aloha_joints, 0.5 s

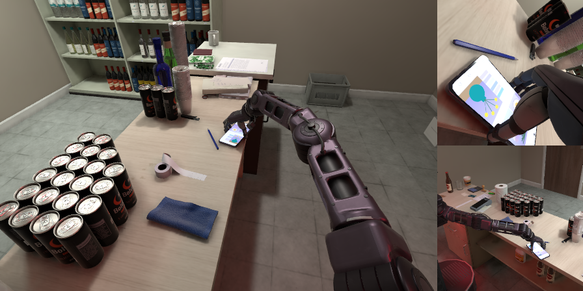R joints -50 98 27 32 132 -47 -49, 354 -741 13, -3 -18 -98, 96 -29 2, 70, tips 13 -1 105, 18 81 106, 3 82 106, -10 77 102, -23 75 91. Torso joints 464. Camera 247 -12 536, 19 -76 -62, -97 -22 -2
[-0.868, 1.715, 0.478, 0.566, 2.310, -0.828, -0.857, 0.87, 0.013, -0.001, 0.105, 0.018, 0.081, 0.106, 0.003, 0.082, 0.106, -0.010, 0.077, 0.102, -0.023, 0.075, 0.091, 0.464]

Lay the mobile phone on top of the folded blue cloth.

[-0.458, 1.684, 0.397, 0.672, 1.934, -0.961, -0.686, 0.69, 0.014, 0.025, 0.106, 0.017, 0.066, 0.107, 0.003, 0.073, 0.106, -0.010, 0.076, 0.103, -0.023, 0.079, 0.090, 0.464]
